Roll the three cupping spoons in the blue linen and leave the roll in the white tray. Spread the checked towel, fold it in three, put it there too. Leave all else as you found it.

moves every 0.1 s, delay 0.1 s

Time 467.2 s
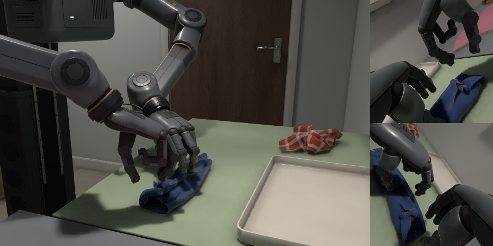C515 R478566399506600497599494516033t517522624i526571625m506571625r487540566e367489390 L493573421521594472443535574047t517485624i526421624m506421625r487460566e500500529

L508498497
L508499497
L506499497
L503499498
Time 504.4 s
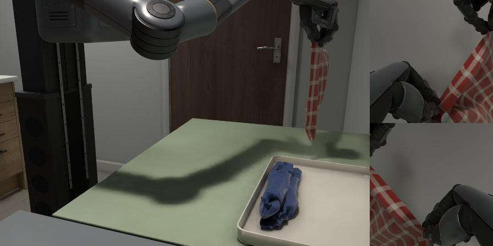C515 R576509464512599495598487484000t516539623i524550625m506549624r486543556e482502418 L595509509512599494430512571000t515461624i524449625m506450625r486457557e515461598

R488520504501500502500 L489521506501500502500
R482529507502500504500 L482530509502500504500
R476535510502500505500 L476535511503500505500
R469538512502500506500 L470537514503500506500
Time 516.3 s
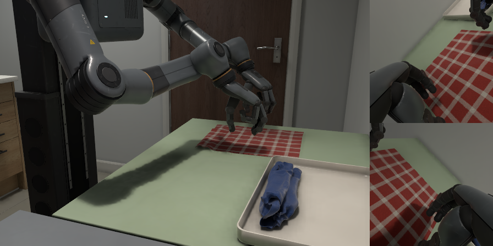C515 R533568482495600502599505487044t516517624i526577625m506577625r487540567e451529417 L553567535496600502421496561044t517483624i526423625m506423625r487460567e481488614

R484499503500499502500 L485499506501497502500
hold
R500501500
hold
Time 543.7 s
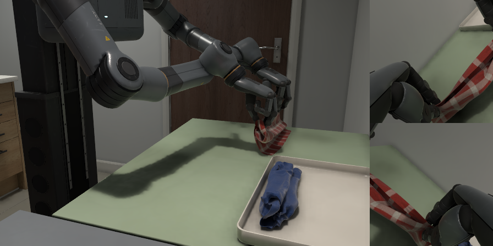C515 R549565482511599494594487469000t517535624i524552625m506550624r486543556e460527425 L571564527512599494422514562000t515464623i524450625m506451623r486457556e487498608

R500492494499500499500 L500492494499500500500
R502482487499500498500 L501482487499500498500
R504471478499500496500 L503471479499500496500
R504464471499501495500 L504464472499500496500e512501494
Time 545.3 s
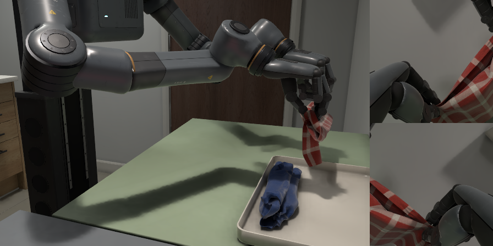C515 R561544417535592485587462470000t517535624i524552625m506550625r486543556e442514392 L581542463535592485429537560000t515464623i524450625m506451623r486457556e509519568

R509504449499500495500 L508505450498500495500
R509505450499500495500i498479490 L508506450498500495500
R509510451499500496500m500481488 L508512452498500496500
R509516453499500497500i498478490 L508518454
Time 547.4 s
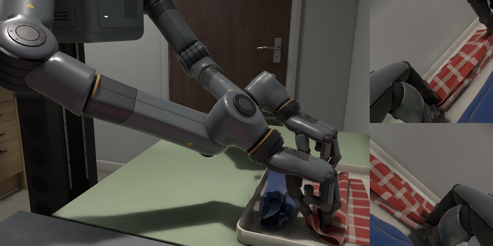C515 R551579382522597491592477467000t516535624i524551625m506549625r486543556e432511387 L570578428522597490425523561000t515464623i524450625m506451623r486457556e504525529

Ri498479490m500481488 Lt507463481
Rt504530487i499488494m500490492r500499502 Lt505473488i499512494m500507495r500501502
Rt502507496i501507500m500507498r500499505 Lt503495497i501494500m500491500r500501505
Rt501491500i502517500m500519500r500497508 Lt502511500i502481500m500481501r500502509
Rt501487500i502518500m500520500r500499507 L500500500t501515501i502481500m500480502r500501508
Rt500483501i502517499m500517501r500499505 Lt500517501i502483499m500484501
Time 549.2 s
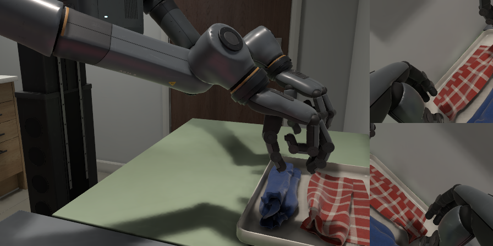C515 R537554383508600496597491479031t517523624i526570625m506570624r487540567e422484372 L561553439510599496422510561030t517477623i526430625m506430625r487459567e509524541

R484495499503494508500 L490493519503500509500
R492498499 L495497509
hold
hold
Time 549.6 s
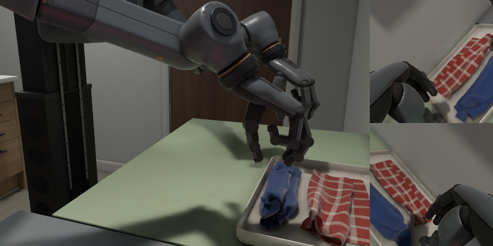C515 R531552383500600500599500486031t517523624i526570625m506570624r487540567e421478371 L557550446500600499421500561030t517477623i526430625m506430625r487459567e509524544

L500500500
R499499501t500497500i500503500m500503500 L499500502t500503500i500497500m500496500
R494498504t500492500i501508500m500509500 L494498507t500509500i501491500m500491500
R487496508t500486500i501514500m500514500 L489496513t500514500i501486500m500486500
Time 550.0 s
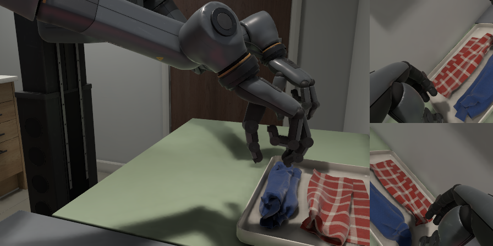C515 R530551383500600500599500486033t517522624i526571625m506572624r487540567e420478371 L557550446500600500421500561033t517478623i526428625m506428625r487459567e508525545

R477493513m500512500 L481493521t500512500
R469490518 L474491528m500493500
R466489520 L471489531
R469490520 L472490530
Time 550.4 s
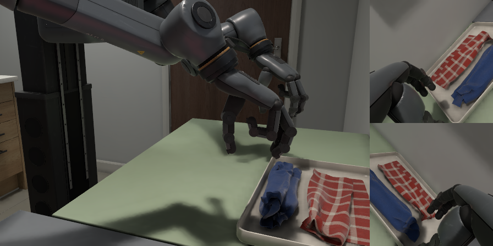C515 R521549389500600500599500486058t517510624i527584625m506584624r487540567e413473371 L549548454500600499421500561058t517490623i527416625m506416625r487459567e504527552

R476494515 L479493523
R485496509 L487496515e495500514
R493498504 L494498507e499498507
R498500501500499501500
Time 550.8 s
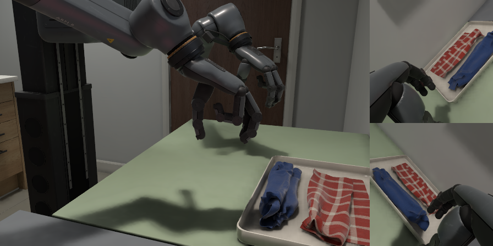C515 R510545396500600500599500486060t517509624i527584625m506585624r487540567e406464373 L540544465500600499421501561059t517491623i527416625m506415625r487459567e499529562

hold
hold
hold
hold
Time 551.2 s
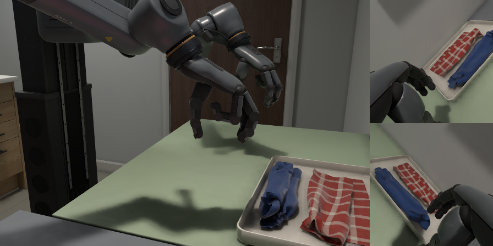C515 R510545396499600500599501487060t517509624i527584625m506585624r487540567e406464373 L539544465500600499421500561059t517491623i527416625m506415625r487459567e499528562

hold
hold
hold
hold
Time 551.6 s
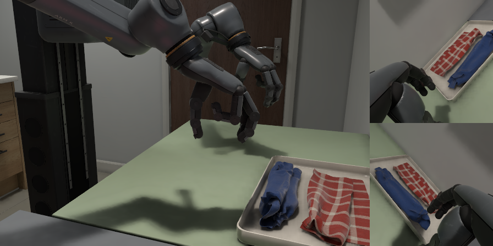C515 R510545396499600500599501487060t517509624i527584625m506585624r487540567e406464373 L539544465500600500421500561059t517491623i527416625m506415625r487459567e499528562

hold
hold
hold
hold
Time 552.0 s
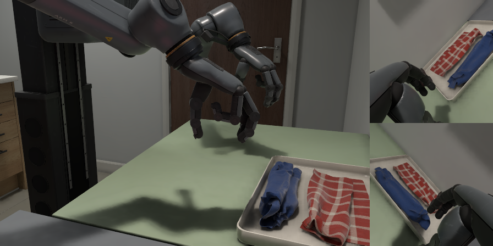C515 R510545396499600500599501487060t517509624i527584625m506585624r487540567e406464373 L539544465500600499421500561059t517491623i527416625m506415625r487459567e499528562

done
